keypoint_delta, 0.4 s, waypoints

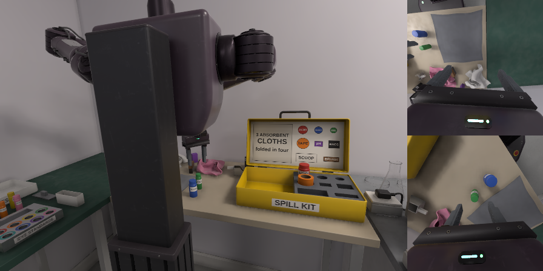R -46 318 908, 0 100 0, -87 0 -49, 60. L -298 139 1046, 0 100 0, -86 0 51, 110. Base. Camera 450, -1 22 98, 100 5 0

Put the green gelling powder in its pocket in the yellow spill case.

R502582501494499496508499504 L500500500500500500500500500 B500500500
